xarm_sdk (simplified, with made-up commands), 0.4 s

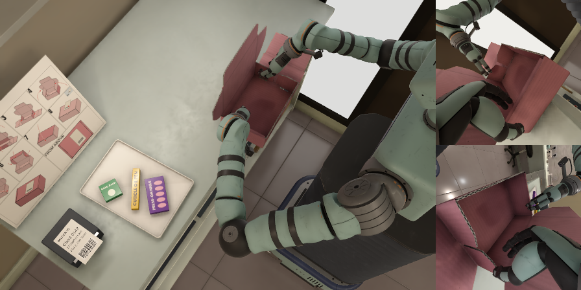R 489 -120 911, 52 -15 -84, 4 99 -15, 28, tips 13 19 104, 18 61 105, 3 59 105. L 462 104 900, 30 1 -95, -8 100 -1, 38, tips 12 -17 104, 18 -68 105, 4 -67 105. Base. Camera 171 651 2162, 21 -33 -92, -81 -58 2
right.set_servo_cartesian([488.9, -120.0, 910.5, -169.6, 31.6, -176.9])
right.set_gripper_position(297)
right.move_thumb(12.7, 19.2, 104.3)
right.move_index(18.2, 60.9, 105.3)
right.move_middle(2.7, 59.1, 105.1)
left.set_servo_cartesian([461.7, 103.7, 900.2, -179.2, 17.7, -175.3])
left.set_gripper_position(398)
left.move_thumb(12.2, -17.1, 104.0)
left.move_index(17.8, -68.4, 105.3)
left.move_middle(3.8, -66.5, 105.4)
base.move(0.0, 0.0, 0.0)

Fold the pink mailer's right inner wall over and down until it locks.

right.set_servo_cartesian([498.4, -204.5, 946.1, -184.9, 15.7, -186.0])
right.set_gripper_position(692)
right.move_thumb(12.7, 0.3, 104.5)
right.move_index(18.2, 78.3, 105.3)
right.move_middle(3.7, 78.5, 105.3)
left.set_servo_cartesian([444.5, 53.7, 914.2, -173.8, 1.9, -167.2])
left.set_gripper_position(480)
left.move_thumb(12.7, -11.0, 104.9)
left.move_index(17.7, -69.1, 105.4)
left.move_middle(3.5, -68.5, 105.4)
base.move(0.1, 0.1, 0.0)
